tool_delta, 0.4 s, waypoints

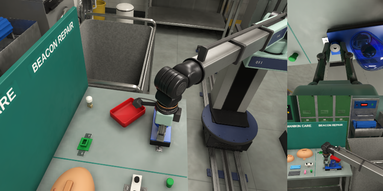R 96 598 459, 0 100 0, 23 0 97, 24. Camera 651, 4 68 74, 100 -6 0

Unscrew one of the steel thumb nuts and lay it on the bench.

R500500500500500454510
